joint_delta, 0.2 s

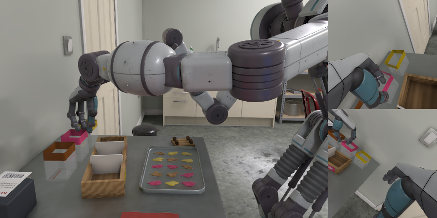R joints 52 8 -5 125 7 -115 9, 667 -189 209, 0 0 -100, 100 0 0, 119, tips 21 -14 152, 30 130 154, 6 130 155. L joints 98 36 -77 75 82 -52 -8, 898 119 126, 0 -2 -100, -72 70 -2, 22, tips 21 -37 153, 30 -79 154, 5 -79 154. Torso joints 464. Base. Camera 713 1006 418, -10 -96 -26, -99 10 0

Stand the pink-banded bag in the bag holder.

R501500501500501499500500 L518484474493425512638501t500500500m500501500 B500500500
